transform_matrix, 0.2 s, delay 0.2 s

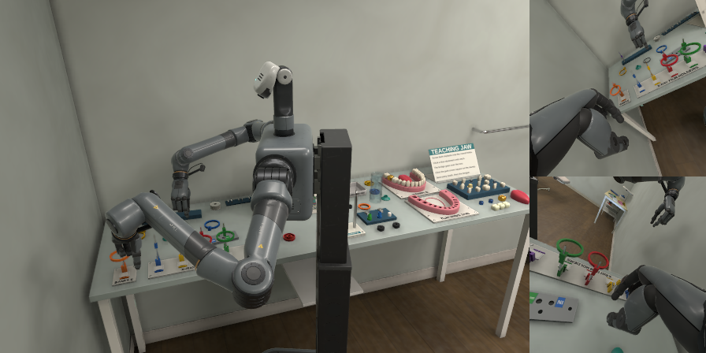R 476 -185 1000, -4 2 -100, -4 100 2, 12, tips 17 27 123, 25 66 125, 6 44 75, -13 40 66. L 469 299 1108, 0 0 -100, -59 81 0, 13, tips 17 -26 123, 25 -67 125, 6 -44 75, -13 -41 67. Base. Camera -25 1178 1754, 11 -91 -40, -99 -10 -4
right matrix: -0.998 -0.041 -0.044 0.476 -0.042 0.999 0.017 -0.185 0.044 0.019 -0.999 1.000; gripper: 0.012; thumb: 0.017 0.027 0.123; index: 0.025 0.066 0.125; middle: 0.006 0.044 0.075; ring: -0.013 0.040 0.066
left matrix: -0.810 -0.586 -0.003 0.469 -0.586 0.810 0.002 0.299 0.001 0.003 -1.000 1.108; gripper: 0.013; thumb: 0.017 -0.026 0.123; index: 0.025 -0.067 0.125; middle: 0.006 -0.044 0.075; ring: -0.013 -0.041 0.067
base: 0.000 0.000 0.000

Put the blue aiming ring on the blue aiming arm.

right matrix: -0.852 -0.522 -0.039 0.450 -0.523 0.852 0.000 -0.228 0.033 0.020 -0.999 0.997; gripper: 0.011; thumb: 0.017 0.026 0.123; index: 0.026 0.066 0.125; ring: -0.013 0.040 0.067
left matrix: -0.810 -0.586 -0.003 0.469 -0.586 0.810 0.002 0.299 0.001 0.004 -1.000 1.108; index: 0.026 -0.067 0.125; middle: 0.006 -0.044 0.074; ring: -0.013 -0.040 0.066
